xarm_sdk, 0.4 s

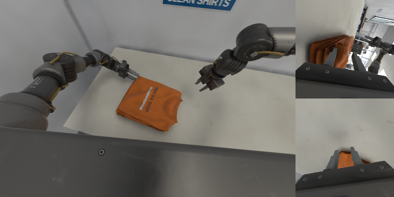R 493 -255 172, 18 10 -98, -87 -45 -21, 36. L 591 125 96, -27 -91 -31, -9 -30 95, 47. Base. Head 5 60. Camera 117 6 642, 50 4 -87, 9 -100 0
right.set_servo_cartesian([493.1, -254.9, 171.9, -168.1, 0.3, -62.5])
right.set_gripper_position(279)
left.set_servo_cartesian([591.0, 124.8, 96.4, 108.2, -0.1, -16.5])
left.set_gripper_position(361)
base.move(0.0, 0.0, 0.0)
head.move(5.0, 59.9)

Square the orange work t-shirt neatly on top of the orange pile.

right.set_servo_cartesian([493.0, -255.0, 172.0, -168.1, 0.3, -62.5])
left.set_servo_cartesian([588.4, 116.5, 96.3, 108.1, -0.1, -16.5])
